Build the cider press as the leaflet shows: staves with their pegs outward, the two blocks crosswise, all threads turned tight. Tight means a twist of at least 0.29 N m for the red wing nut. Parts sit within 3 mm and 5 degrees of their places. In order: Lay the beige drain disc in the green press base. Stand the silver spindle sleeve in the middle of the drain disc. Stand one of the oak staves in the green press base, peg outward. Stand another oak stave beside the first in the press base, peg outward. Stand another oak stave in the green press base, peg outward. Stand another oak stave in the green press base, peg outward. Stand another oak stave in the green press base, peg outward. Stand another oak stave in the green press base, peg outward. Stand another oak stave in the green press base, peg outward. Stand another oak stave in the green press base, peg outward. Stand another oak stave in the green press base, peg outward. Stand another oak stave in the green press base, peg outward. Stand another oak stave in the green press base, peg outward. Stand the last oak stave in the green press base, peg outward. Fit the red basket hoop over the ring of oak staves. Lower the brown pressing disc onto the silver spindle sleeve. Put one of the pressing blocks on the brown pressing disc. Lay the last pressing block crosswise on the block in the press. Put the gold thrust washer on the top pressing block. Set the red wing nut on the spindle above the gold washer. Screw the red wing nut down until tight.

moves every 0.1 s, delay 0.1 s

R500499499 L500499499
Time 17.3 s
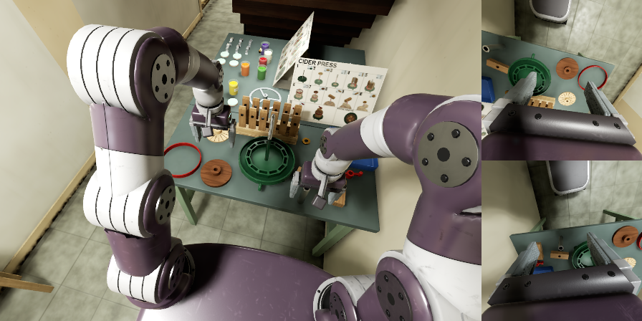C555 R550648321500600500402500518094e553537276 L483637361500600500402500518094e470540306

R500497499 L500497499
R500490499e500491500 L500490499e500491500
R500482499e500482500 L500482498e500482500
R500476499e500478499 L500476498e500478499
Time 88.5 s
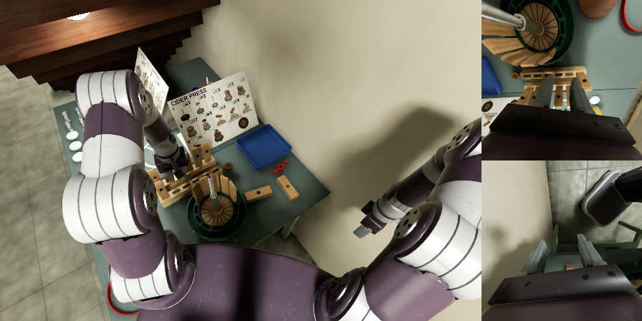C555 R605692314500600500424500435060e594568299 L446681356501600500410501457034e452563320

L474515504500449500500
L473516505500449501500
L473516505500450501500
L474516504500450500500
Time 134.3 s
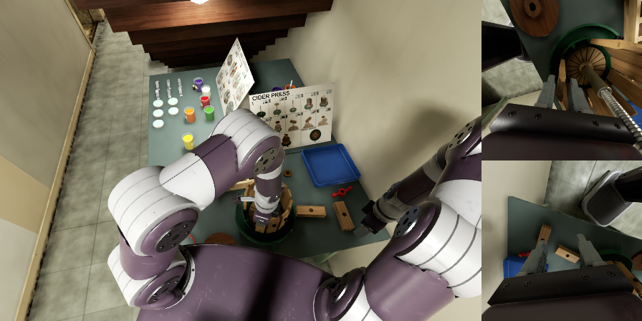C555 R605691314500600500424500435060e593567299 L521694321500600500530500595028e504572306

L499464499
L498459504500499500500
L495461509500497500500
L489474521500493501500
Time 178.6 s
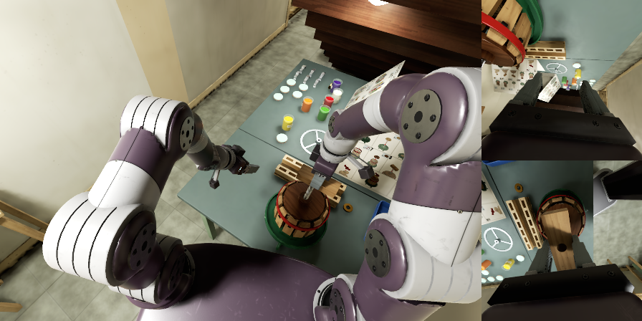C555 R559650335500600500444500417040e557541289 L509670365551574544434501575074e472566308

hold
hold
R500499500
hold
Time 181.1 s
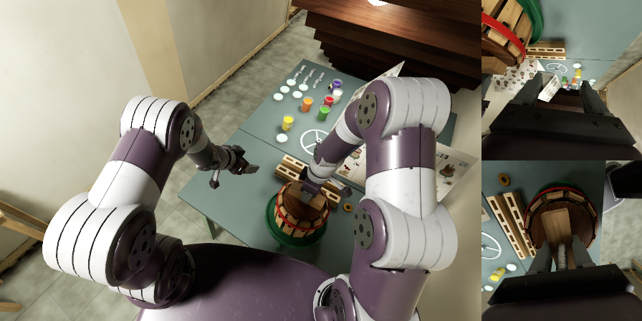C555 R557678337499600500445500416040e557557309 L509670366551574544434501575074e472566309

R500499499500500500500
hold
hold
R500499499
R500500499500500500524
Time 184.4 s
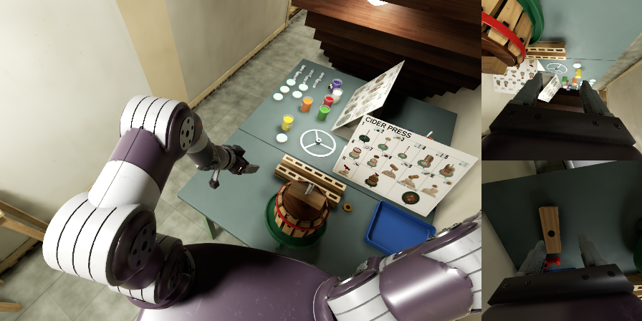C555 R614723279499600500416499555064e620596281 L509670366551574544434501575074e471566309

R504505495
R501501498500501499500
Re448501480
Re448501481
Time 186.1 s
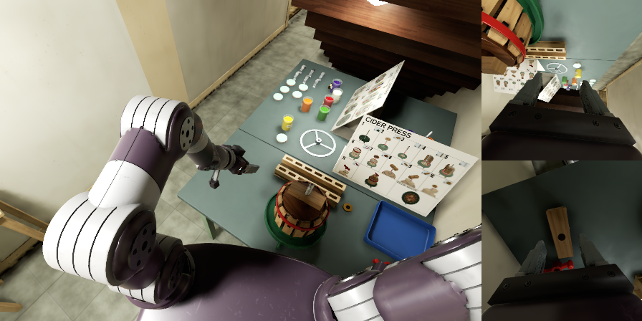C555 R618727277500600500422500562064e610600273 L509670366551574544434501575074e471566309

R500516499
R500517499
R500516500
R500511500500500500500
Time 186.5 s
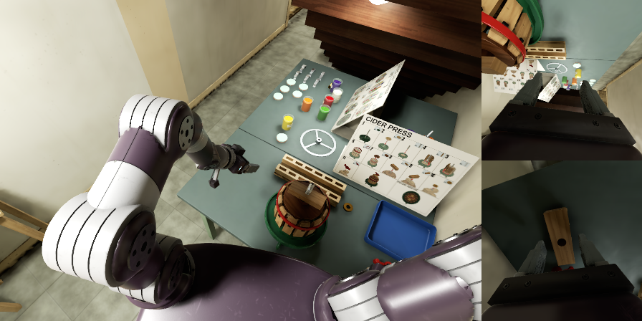C555 R618733277500600500422500562064e612606274 L509669366551574544434501575074e471565309

R499506499500500500460
R499502499500500500460
R499500499500500500460
R499499500500500499490
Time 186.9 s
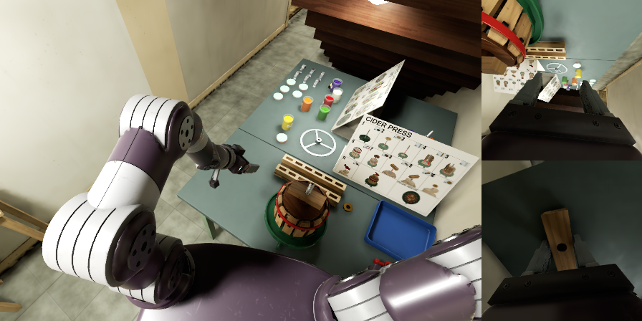C555 R618737277499600500422500562040e613610274 L509669366551574544434501575074e471565309

R498498500500500499490
R499493500500500500490e503494501
R498486501e503487502
R494474505
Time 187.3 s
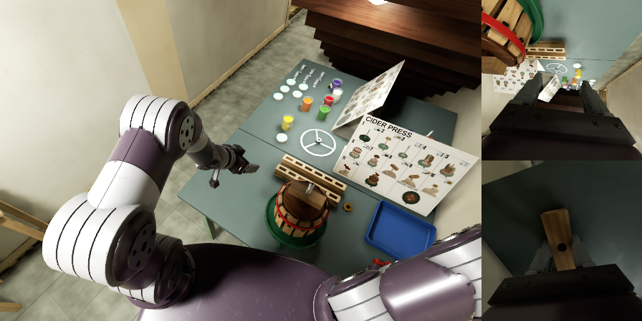C555 R618736277500600500422500562040e613609274 L509669366551574544434501575074e471566309

R488462510
R480453517
R474449524
R472448527500499501500
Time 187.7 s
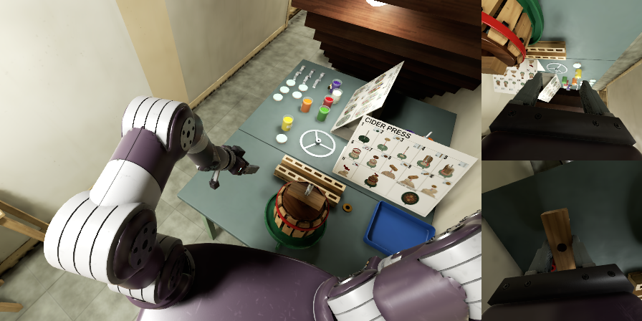C555 R613722282501600500422501562040e608595279 L509670366551574544434501575074e471567309

R472447528
R472447529500498501500
R472447529
R472446529500498501500
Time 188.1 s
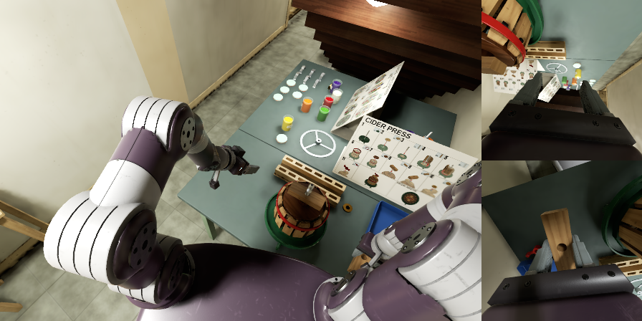C555 R601699294501600500421500561040e595573288 L509670366551574544434501575074e472567309

R473446529499498500500
R471446528
R470447528500499501500
R471448529
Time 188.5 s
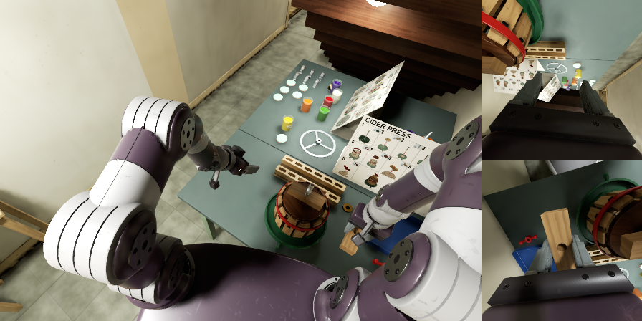C555 R588676306502600499420502559040e576553286 L509670366551574544434501575074e472567309

R470451530
R467460534500499502500
R464470537500498501500
R462483539500498501500
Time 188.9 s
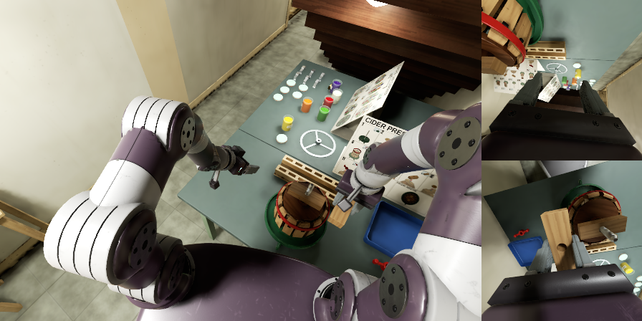C555 R575655320501600500419501558040e563542280 L509670366551574544434501575074e472567309

R462493538
R471498529501499501500
R481499517
R491499507
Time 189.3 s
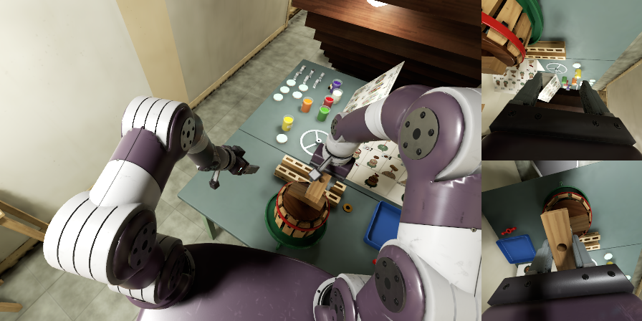C555 R560651335501600499418501557040e557544286 L509671366551574544434501575074e472567309

R498499501
hold
hold
hold
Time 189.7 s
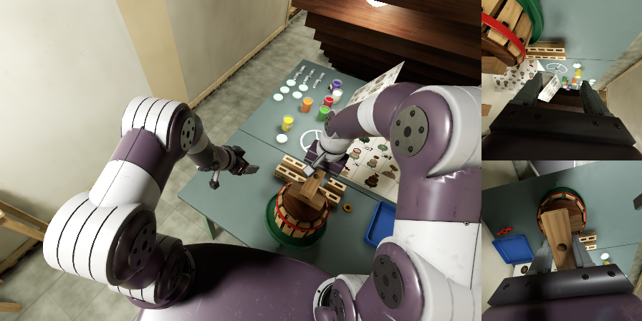C555 R557651337500600500417500556040e556544288 L509670366551574544434501575074e472567309

hold
hold
R500500498
hold
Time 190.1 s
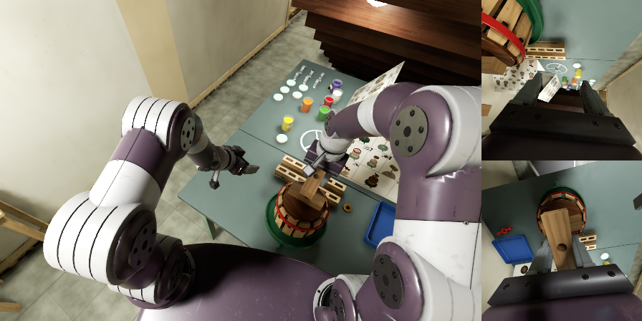C555 R557651337500600500417500556040e556545288 L509670366551574544434501575074e472567309

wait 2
R500500499
R500502499500499500500
R500506498499499501500
R500509498
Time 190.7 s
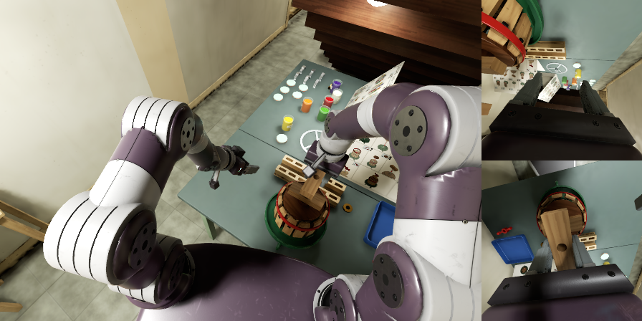C555 R557652337500600500417500556040e556545288 L509670366551574544434501575074e472567309

R500510498
R500512498
R500517498
R500521499501499500500
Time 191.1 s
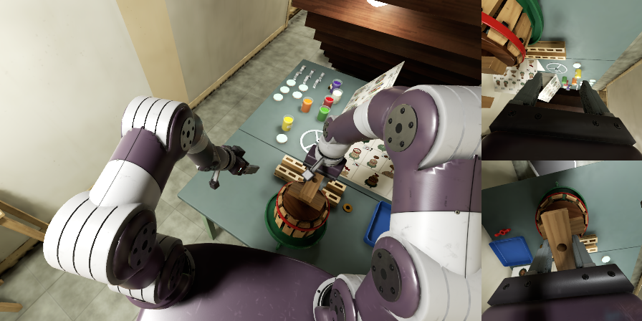C555 R557657337499600499417500556040e556547292 L509670366551574544434501575074e472567309

R500525499
R500527498
R500520499
R500511499
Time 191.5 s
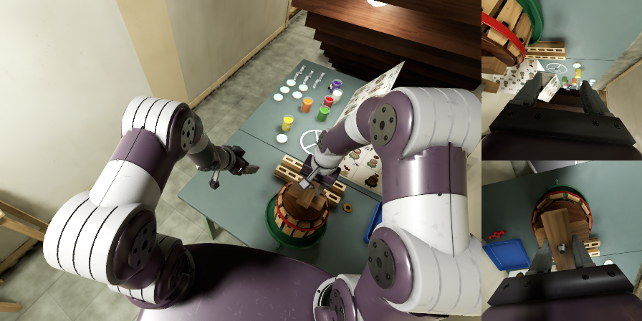C555 R557668337499600499416500555040e557553298 L509670366551574544434501575074e472567309

R500504498
hold
hold
hold
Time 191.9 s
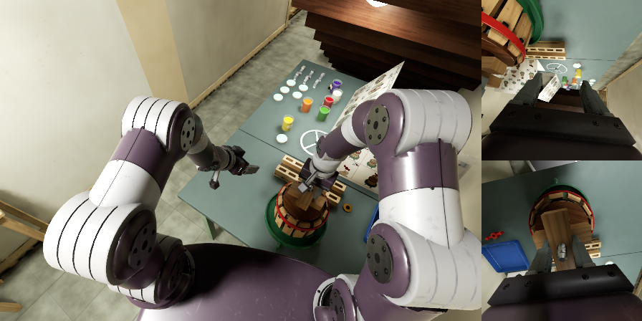C555 R558671337499600500416499555040e557555300 L509670366551574544434501575074e472567309

R500499499500500500500
hold
hold
hold
R500499499500500500524
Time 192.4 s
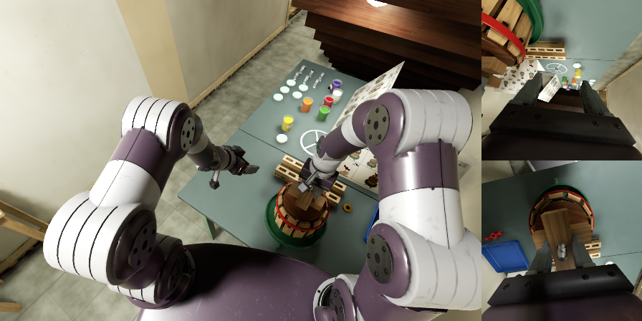C555 R557671337499600500416499555040e557555300 L509670366551574544434501575074e472567309

hold
hold
hold
R500498499
R500493498
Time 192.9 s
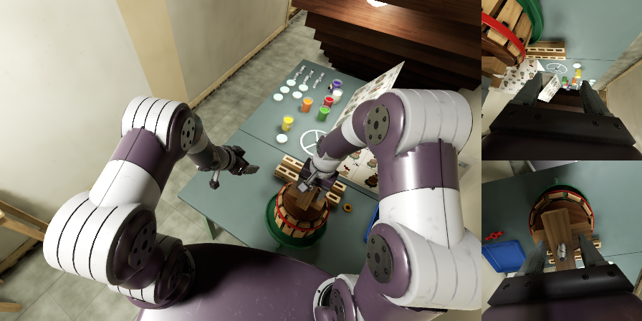C555 R558671337499600500416500555064e557555300 L509670366551574544434501575074e472567309

R501486498499501500500
R503476500499502500500
R510471502500506500500
R523475504500514499500
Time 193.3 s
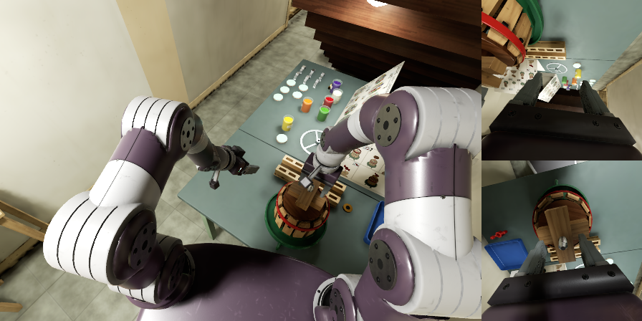C555 R559663337499600499418500557064e557551296 L509670366551574544434501575074e472567309

R535486508500521499494
R543503511500527500500
R545521510500529500500
R541536509500528499500
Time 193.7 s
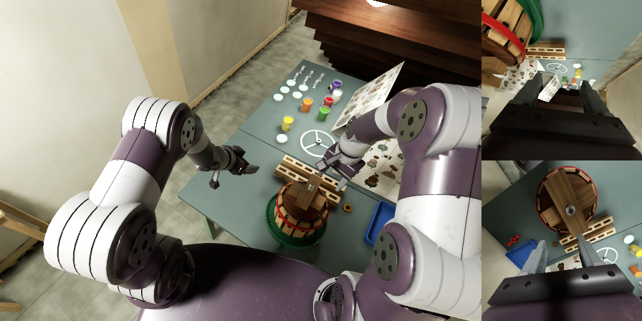C555 R575661341499600499442500581058e564550296 L509670366551574544434501575074e472567309

R536545507500526499500
R533550506500525499500
R531552506501524498500
R531554506501524498500
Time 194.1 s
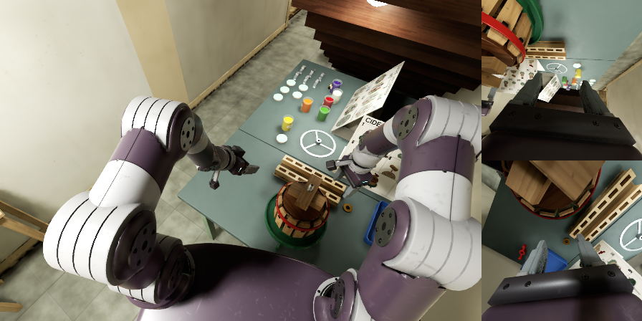C555 R590681345498600499478501597058e576565306 L509670365551574544434501575074e471567309

R532554506501524498500
R531553506501523498500
R530553506501523499500
R531553506501523499500
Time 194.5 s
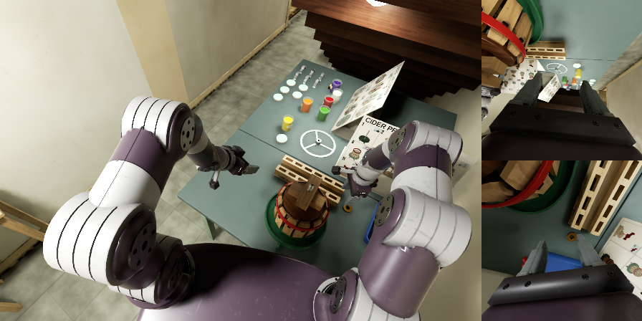C555 R604705348499600498513502599058e587586314 L509670365551574544434501575074e471567309

R530552506501522498500
R528548506501520498500
R523540505502517499500
R515528503502511499500
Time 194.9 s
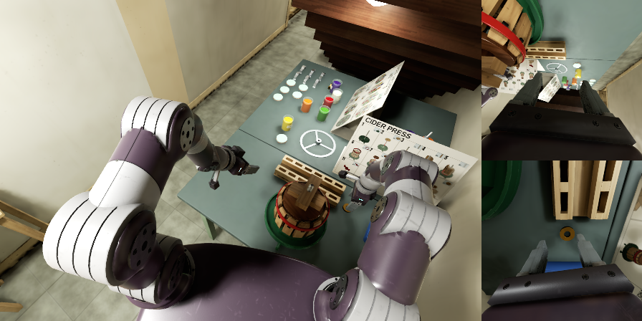C555 R617726351499600498544502590058e595611316 L509670365551574544434501575074e471567308

R508516501501506498500
R503506500501503498500
hold
hold
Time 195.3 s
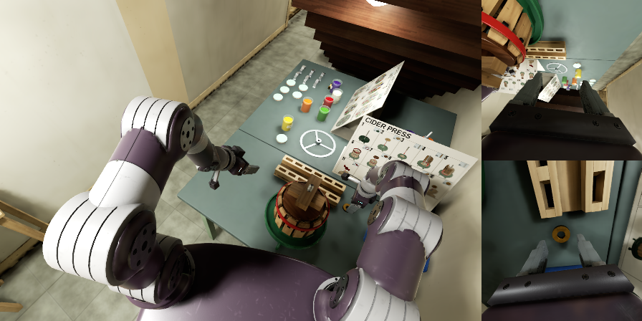C555 R621733352500600499551501586058e597621315 L509670365551574544434501575074e471567309

hold
R498504500
R497509500
R497515500
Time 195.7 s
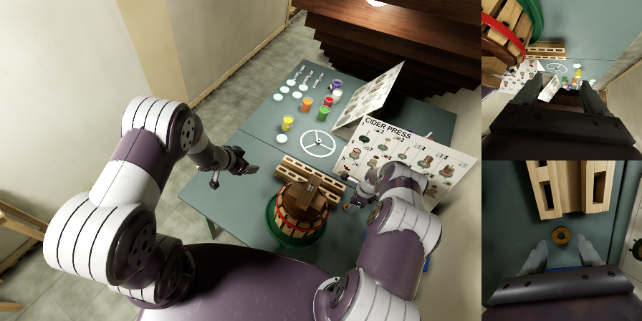C555 R620734352500600500551500586058e597622315 L509670365551574544434501575074e471567309

R497518500
R498515500
R499509499501500500460
R499504499501500500460
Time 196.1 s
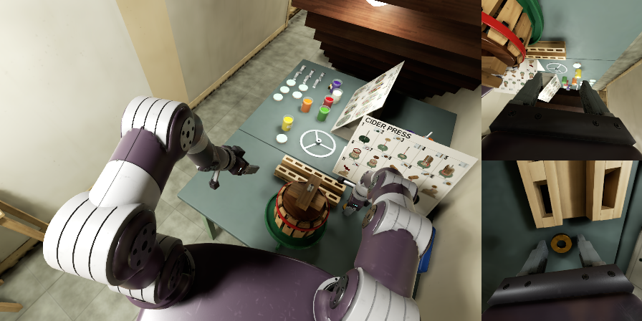C555 R619741353500600500551500586058e595630314 L509670365551574544434501575074e471567309

R499501499500500500460
R499499499500500500490
R499498499500500500490
R499494500500500500490
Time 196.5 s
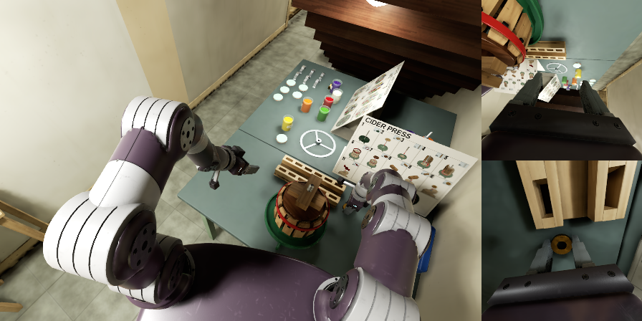C555 R619742353500600500551500586039e596632314 L509670365551574544434501575074e471567309

R498486499
R493472497500497500500
R486458496500493500500
R478449494500488500500
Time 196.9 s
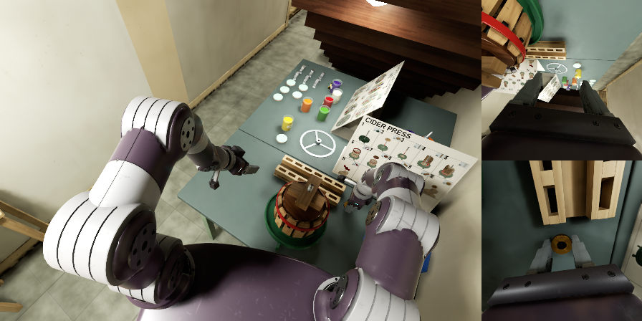C555 R617733352500600501549499587039e595624315 L509670365551574544434501575074e471567308

R471444493499484501500
R468441491499482501500
R467441491499482501500
R466441491498481501500
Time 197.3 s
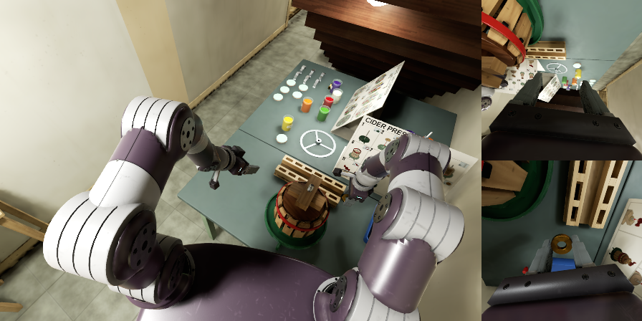C555 R606709349501600501526498596039e590596315 L509670365551574544434501575074e471567309

R466441491498480501500
R467442491499480501500
R467442491499480501500
R467441491499479501500
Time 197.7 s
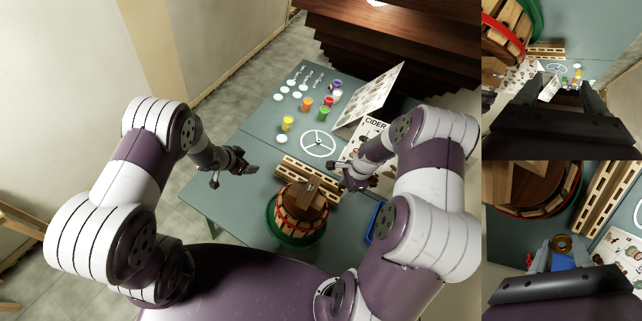C555 R591684345501600501497499600039e579572309 L509670365551574544434501575074e471567309

R466442491499479501500
R463448491499478501500
R460457490499477501500
R456471488499475501500
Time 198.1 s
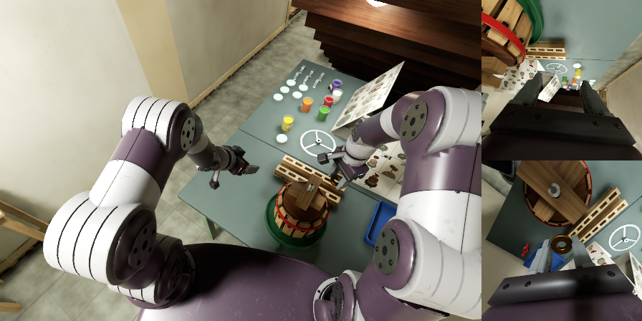C555 R576660342501600501465499594039e567553297 L509670366551574544434501575074e472567309

R454484488499475500500
R463492490499481500500
R476497493499488501500
R488499496499493501500
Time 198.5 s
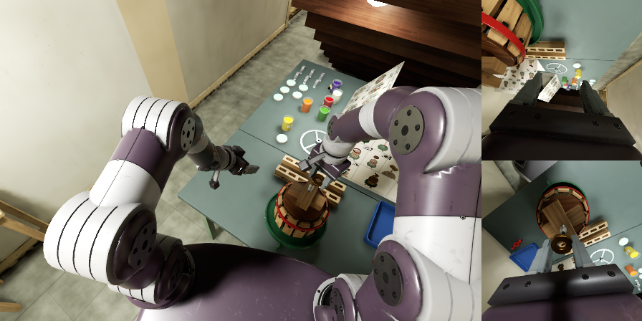C555 R559654337501600500438500578039e558546290 L509670366551574544434501575074e472567309

hold
R500499499500500501500
hold
hold
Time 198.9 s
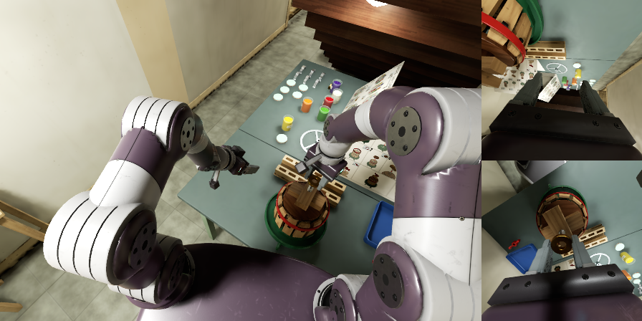C555 R557654337500600499435500576039e556546289 L509670366551574544434501575074e472567309

R500501499
R500504499
R500508500
R500510500
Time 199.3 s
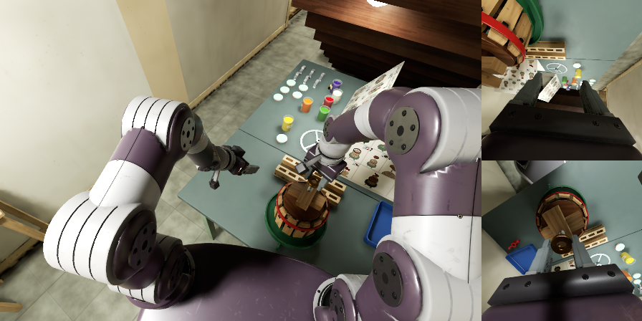C555 R558656337500600500435500576039e556547290 L509670366551574544434501575074e472567309

R500512499
R499513499
R499515499
R500516499
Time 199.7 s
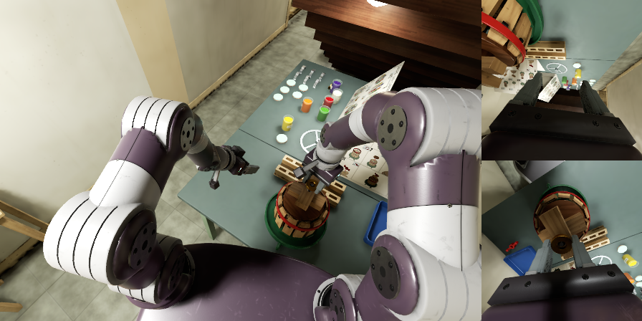C555 R557662337500600499435500576039e556550293 L509670366551574544434501575074e472567309

R500513499
R500509499
R500505499
hold
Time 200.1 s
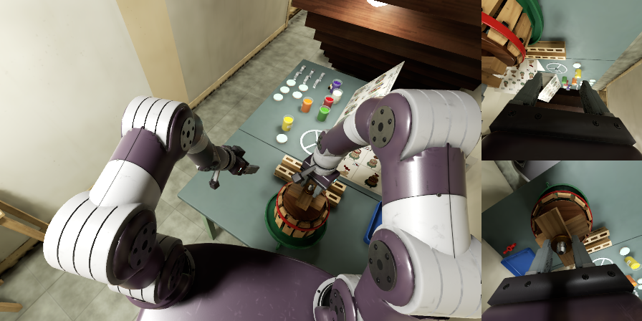C555 R557667337500600500435500576039e557553297 L509670366551574544434501575074e472567309

hold
R500499499
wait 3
R500499499500500500519
hold
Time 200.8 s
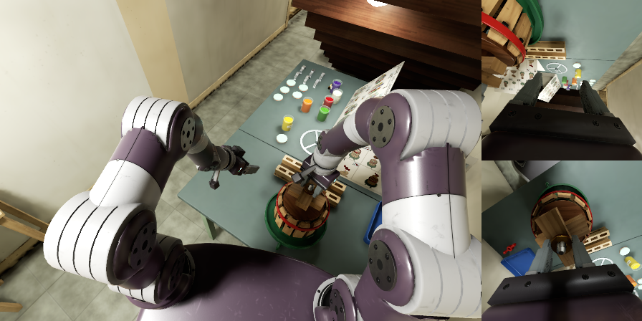C555 R557667337500600500435500576039e557553297 L509670366551574544434501575074e472567309

hold
hold
R500497499
R500492498
R500484498
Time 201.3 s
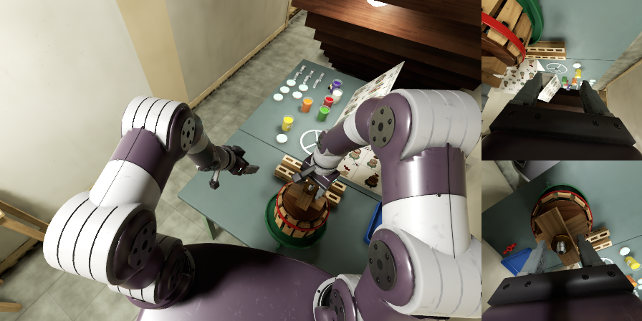C555 R557667337500600499435500576058e557553297 L509670366551574544434501575074e472567309

R500471499
R502464498
R506467495500502500500
R513480492500504500500
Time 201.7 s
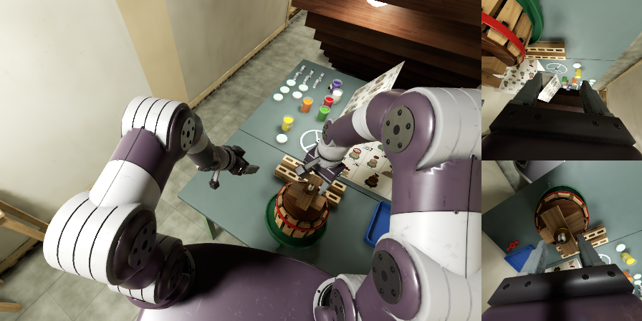C555 R558656337500600500435500576058e557547290 L509670366551574544434501575074e472567309

R524502486500506500500
R532521482499508500488
R537533479499509499500
R540539477500511499500
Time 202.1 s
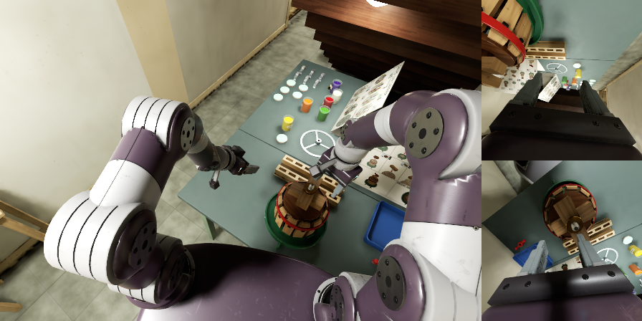C555 R568655332499600500442500581056e561546287 L509670366551574544434501575074e472567309

R541541475501512499500
R541541475500512499500
R540540475500512499500
R540540476500512499500
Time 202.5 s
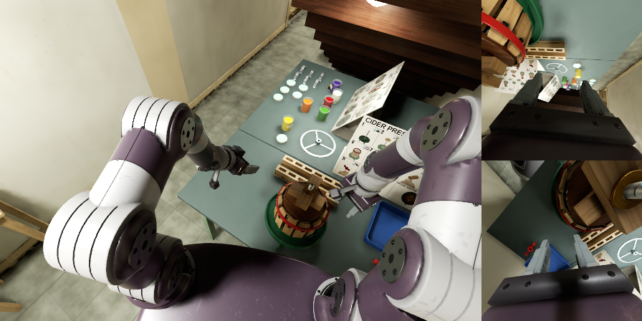C555 R586673322499600500457500590046e574554293 L509670366551574544434501575074e472567309

R540540476500512498500
R540541476500512498500
R540540476501512499500
R541540476501511499500
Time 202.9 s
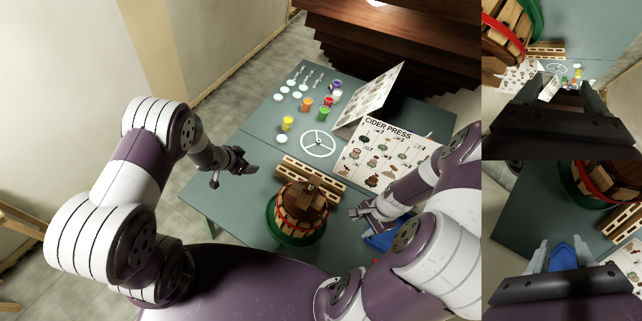C555 R604692312499600500474500596046e591568295 L509670366551574544434501575074e471567309

R541540476500510498500
R540541476500510498500
R540541476500510498500
R539539477500508498500
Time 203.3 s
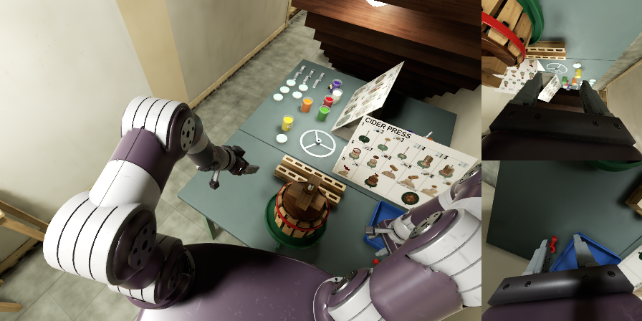C555 R622710303499600500490500599046e608585290 L509670366551574544434501575074e471567309

R536536479500507499500
R530530482500506499500
R520520487
R511511493500502498500
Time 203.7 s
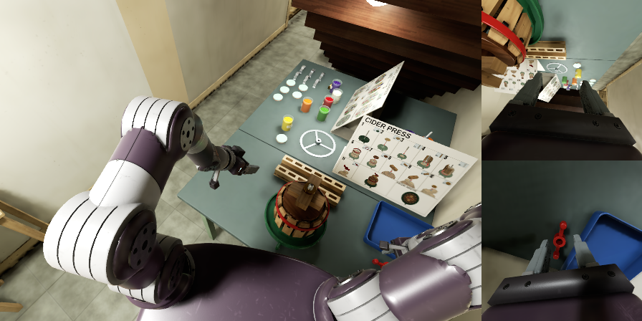C555 R637726294498600500501500600046e618602283 L509670366551574544434501575074e471567309

R504504497
hold
hold
hold
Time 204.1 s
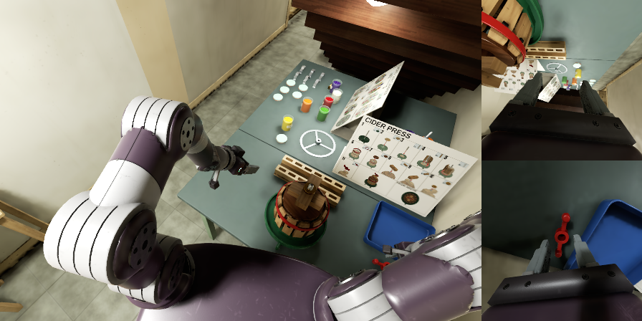C555 R641729292500600500503500600046e620606281 L509670366551574544434501575074e471567309

R499503499
R499507499500499500500
R500513500
R500517500500499499500
